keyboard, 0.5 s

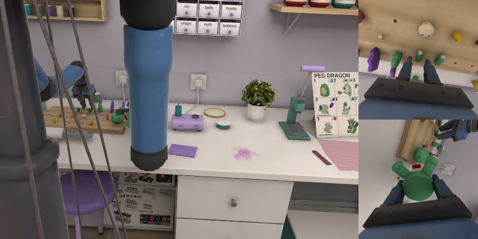R -171 515 1167, -33 54 78, -45 -81 37, 72. L -425 572 1366, 2 93 38, -100 0 5, 32. Base. Camera 626, 1 42 91, 100 -4 0

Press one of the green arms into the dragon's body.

R> x10 L> f12 x32
